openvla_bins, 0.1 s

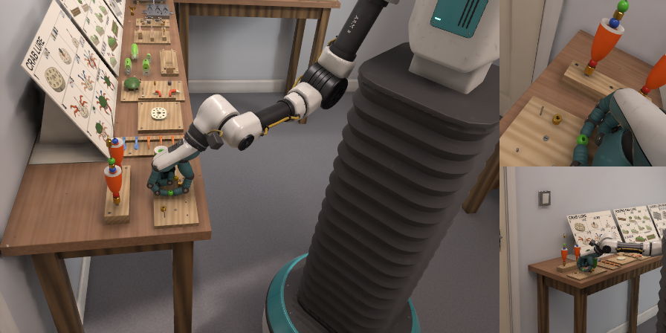R -186 69 970, -9 91 40, -97 1 -23, 3, tips 18 33 106, 18 58 108, 7 44 67, -10 41 60, -21 40 55. Base. Camera 691, 10 -78 -62

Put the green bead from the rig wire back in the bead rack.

128 129 129 128 128 128 1 128 128 128 128 128 128 128 128 128 128 128 128 128 128 128 128 128 128
